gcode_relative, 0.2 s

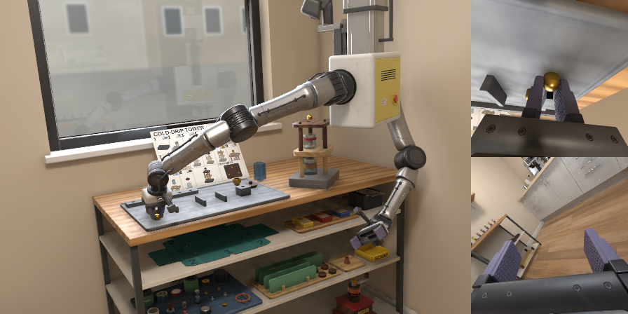R -98 238 682, -7 100 5, 85 8 -52, 94. L 500 708 831, 37 -16 -92, 39 92 0, 21. Base. Camera -706 1717 1344, 62 -76 -21, -78 -62 -6

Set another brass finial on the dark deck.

T2 G91 G1 X0.0 Y0.0 Z2.5 A0.0 B0.0 C0.0 S0.0
